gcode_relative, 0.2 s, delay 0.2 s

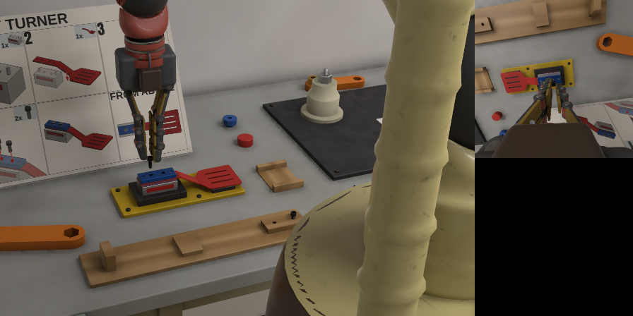R 673 -131 920, -1 0 -100, 46 89 -1, 8. Camera -262 595 1594, 61 -61 -51, -70 -72 3

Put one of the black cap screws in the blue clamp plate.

G91 G1 X0.0 Y0.4 Z-0.8 A0.0 B0.2 C0.0 S0.1
